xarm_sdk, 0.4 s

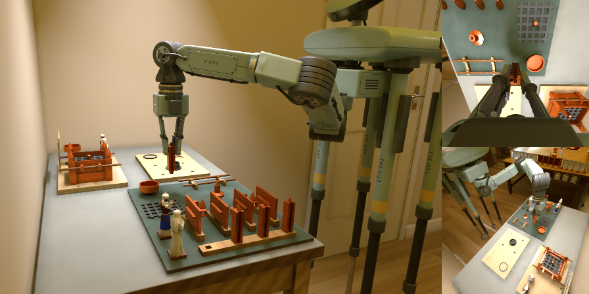R 735 -44 141, 0 0 -100, 100 -2 0, 17. Base. Camera 1008 834 383, -42 -87 -25, -90 43 3
arm.set_servo_cartesian([735.0, -44.2, 140.9, -179.9, -0.2, 89.0])
arm.set_gripper_position(120)
base.move(0.0, 0.0, 0.0)

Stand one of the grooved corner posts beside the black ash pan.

arm.set_servo_cartesian([725.9, -160.6, 124.1, -180.0, 0.3, 89.0])
arm.set_gripper_position(62)
